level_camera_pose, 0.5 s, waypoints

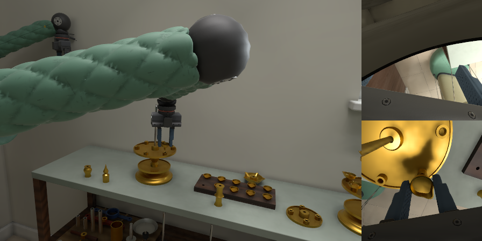R -43 326 922, 0 100 0, 98 0 22, 33. L -598 69 1303, 0 100 0, 66 0 -75, 110. Base. Camera 500, 1 24 97, 100 -6 0
R489581481500600500598500522033 L351517576500600500566500425110 B500500500

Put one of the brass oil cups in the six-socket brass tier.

R490584480500600500598500522000
